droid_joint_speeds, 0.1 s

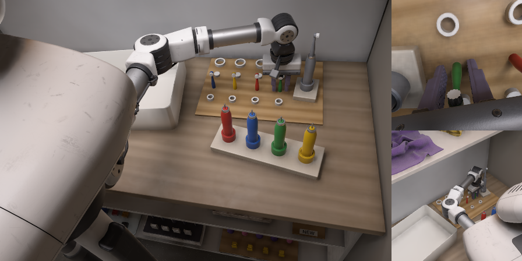R joints -16 83 92 76 96 86 106, 804 -229 25, 0 -1 -100, -25 97 -1, 29. Torso joints 637. Base. Camera 52 -391 800, 51 36 -78, 40 -90 -16

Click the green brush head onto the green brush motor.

[0.00, 0.00, 0.00, 0.00, 0.00, 0.00, 0.00, 1.00, 0.000, 0.000, 0.000, 0.00]
